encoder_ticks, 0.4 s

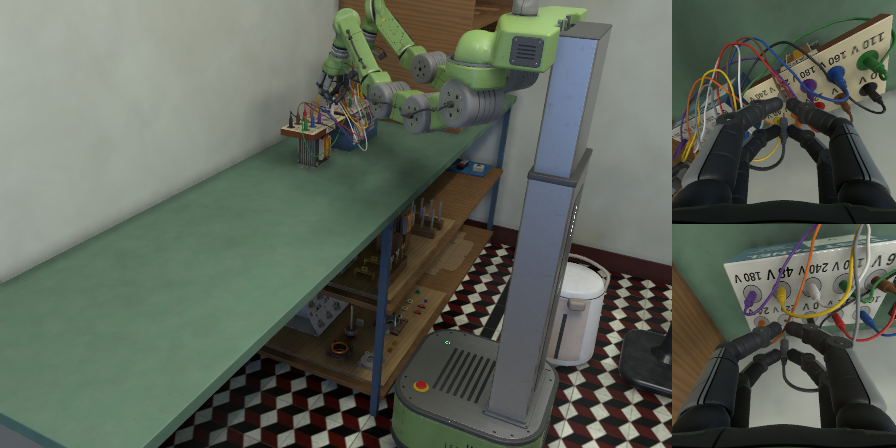R joints 23 59 33 33 133 138 21, 691 -439 220, 29 -2 -96, 8 100 0, 3, tips 18 -10 146, 18 10 146, -18 10 147, -18 -11 147. L joints -33 66 9 55 119 148 32, 637 -159 221, 26 -15 -96, 49 87 0, 3, tips 18 9 146, 18 -9 147, -18 -11 147, -18 11 147. Torso joints 584. Base. Camera -290 1592 742, 41 -80 -44, -88 -47 3
2315,2715,2420,2421,3561,3620,2286,3,18,-10,146,18,10,146,-18,10,147,-18,-11,147,1673,2803,2148,2673,3397,3734,2417,3,18,9,146,18,-9,147,-18,-11,147,-18,11,147,584,0,0,2048

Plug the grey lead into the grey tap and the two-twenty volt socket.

2313,2716,2420,2422,3560,3620,2288,3,18,-9,146,18,10,146,-18,-24,125,-18,24,124,1673,2802,2148,2673,3396,3734,2417,3,18,10,146,18,-10,147,-18,24,125,-18,-23,127,584,0,0,2048
